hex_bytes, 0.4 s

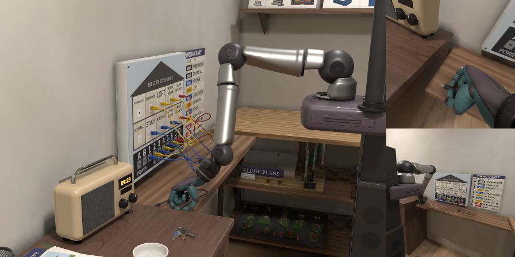R -34 615 1348, -11 92 -37, -96 0 28, 1, tips 18 35 106, 19 56 107, 6 45 63, -10 42 57, -22 41 52. Base. Camera 624, 0 24 97, 100 -1 0

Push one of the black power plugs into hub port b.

75C8C56B86E180FA39FFF8007E780D80181980E800800800800800800800800800800800800
